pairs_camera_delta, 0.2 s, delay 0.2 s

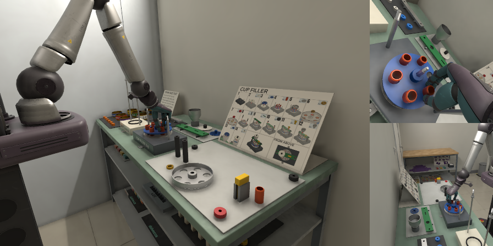R -111 23 984, 9 97 25, 59 -25 77, 19, tips 16 28 125, 24 61 127, 7 61 126, -10 43 56, -22 42 50. Base. Camera 382, -5 -96 -28

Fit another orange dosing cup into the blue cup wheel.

position x=+9 y=-51 z=-33 rotation rx=+0.0 ry=+1.5 rz=+0.4 grip=+29 thumb thumb_x=+0 thumb_y=-12 thumb_z=+0 index index_x=+0 index_y=+16 index_z=-2 middle middle_x=+0 middle_y=+16 middle_z=-1 ring ring_x=+0 ring_y=-1 ring_z=+4 little little_x=+0 little_y=-2 little_z=+5 | base forward=+0 left=+0 turn_left=+0.0
